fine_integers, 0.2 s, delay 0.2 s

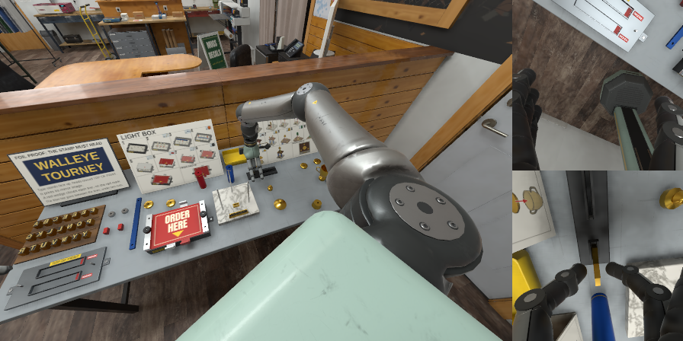R 597 -417 77, -7 2 -100, -92 37 7, 21, tips 0 -21 145, 23 99 132, 0 17 146, -23 103 129. L 543 420 291, 0 0 -100, 11 -99 0, 126, tips 0 76 145, 23 -74 147, 0 -74 147, -23 -74 147. Base. Camera 117 -49 735, 51 -42 -75, -63 -77 0
59703,-41682,7687,17299,-25650,-898,2060,0,-2150,14497,2303,9901,13236,0,1680,14637,-2303,10275,12910,54320,42000,29120,31350,1745,-9,12610,0,7573,14487,2303,-7402,14656,0,-7402,14656,-2303,-7403,14656,0,0,0

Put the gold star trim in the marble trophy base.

59662,-41651,7373,17345,-25714,-915,664,0,-1375,14494,2303,10252,12831,0,933,14642,-2303,10278,12845,54257,41989,29155,31355,1744,-6,12610,0,7573,14487,2303,-7402,14656,0,-7402,14656,-2303,-7403,14656,0,-1,0
